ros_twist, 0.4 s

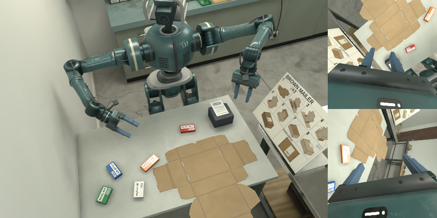R 458 -314 295, 49 73 -48, 23 42 88, 110. L 511 207 397, 26 -18 -95, -74 -67 -7, 43. Base. Camera 1217 -277 1284, -64 11 -76, 25 96 -8

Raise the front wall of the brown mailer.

right_twist: {linear: {x: 0.061, y: 0.205, z: -0.053}, angular: {x: 0.74, y: 0.08, z: -0.30}}
right_gripper: {position: 0.110}
left_twist: {linear: {x: 0.000, y: 0.000, z: 0.000}, angular: {x: 0.00, y: 0.00, z: 0.00}}
left_gripper: {position: 0.043}
cmd_vel: {linear: {x: 0.000, y: 0.000}, angular: {z: 0.000}}
